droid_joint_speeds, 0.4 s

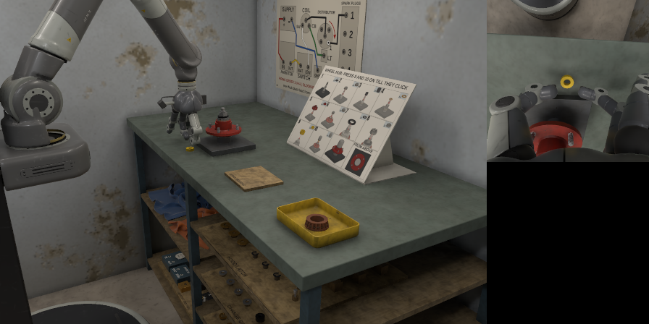R joints -8 29 13 111 -22 48 -73, 538 160 35, -1 0 -100, 6 100 0, 35, tips 0 -30 158, 30 122 159, 0 28 161, -30 122 159. Torso joints 659. Base. Camera -48 -1168 484, 48 80 -35, 85 -52 -1

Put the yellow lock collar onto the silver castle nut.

[-0.02, 0.10, -0.02, 0.02, 0.00, -0.14, 0.08, 0.77, 0.000, 0.000, 0.000, 0.000, 0.000, 0.000, 0.000, 0.000, 0.000, 0.000, 0.000, 0.000, 0.000, 0.000, 0.000, 0.000]
